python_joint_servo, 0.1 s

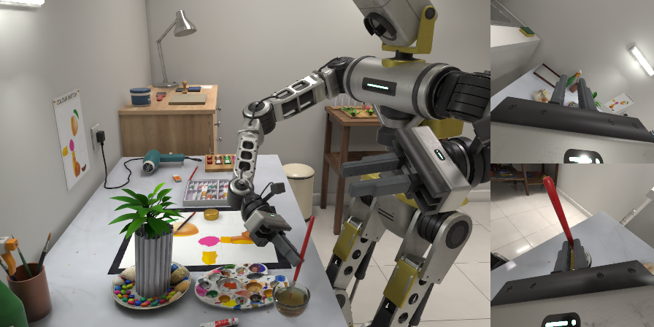R joints 69 6 -106 60 -20 42 48, 430 160 106, -24 88 -42, 77 43 47, 8. L joints 109 101 -111 117 -102 5 -144, 497 396 386, 96 -28 -10, -20 -86 47, 22. Torso joints 424. Base. Camera 812 762 572, -38 -86 -34, -91 40 0
right.servo_j([1.212, 0.104, -1.842, 1.041, -0.341, 0.729, 0.844])
right.gripper.move(0.008)
left.servo_j([1.901, 1.760, -1.929, 2.044, -1.780, 0.096, -2.506])
left.gripper.move(0.022)
torso.move(0.424)
base.move(0.000, 0.000, 0.000)

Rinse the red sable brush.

right.servo_j([1.185, 0.088, -1.838, 0.999, -0.344, 0.742, 0.821])
right.gripper.move(0.000)
left.servo_j([1.901, 1.760, -1.930, 2.044, -1.780, 0.095, -2.506])
